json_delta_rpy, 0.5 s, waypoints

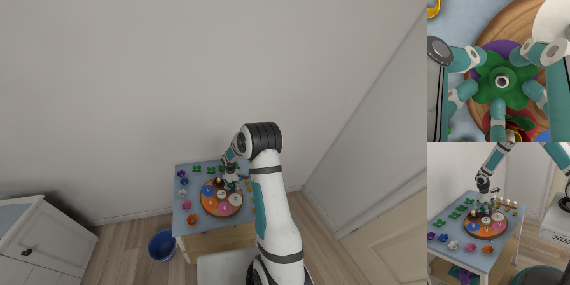R 567 -21 57, 0 -17 -99, -3 98 -17, 54, tips 0 -33 145, 30 -11 145, 22 28 146, -22 29 146, -30 -11 145. Base. Camera 28 176 873, 77 -10 -63, -13 -99 0

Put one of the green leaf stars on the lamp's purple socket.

{"arm": {"position": {"x": 0.6, "y": -0.2, "z": -11.1}, "grip": 0.25, "thumb": {"thumb_x": 0.0, "thumb_y": 2.4, "thumb_z": -0.7}, "index": {"index_x": -2.1, "index_y": 1.0, "index_z": -1.0}, "middle": {"middle_x": -3.1, "middle_y": -2.2, "middle_z": -1.0}, "ring": {"ring_x": 4.1, "ring_y": -3.8, "ring_z": -0.8}, "little": {"little_x": 3.0, "little_y": 2.0, "little_z": -1.8}}}
